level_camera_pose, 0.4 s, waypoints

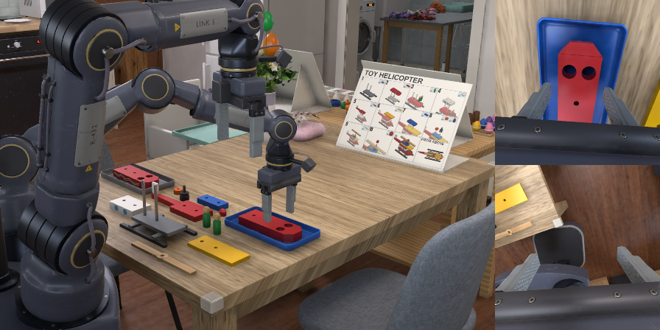R -16 336 1124, 0 100 0, 50 0 -87, 110. L 78 633 1503, 0 100 0, -71 0 -70, 73. Base. Camera 693, 0 32 95, 100 0 0
R496584531500600500550500413110 L519658626500600500429500430073 B500500500

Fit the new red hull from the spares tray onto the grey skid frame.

L519668626500600500429500429073
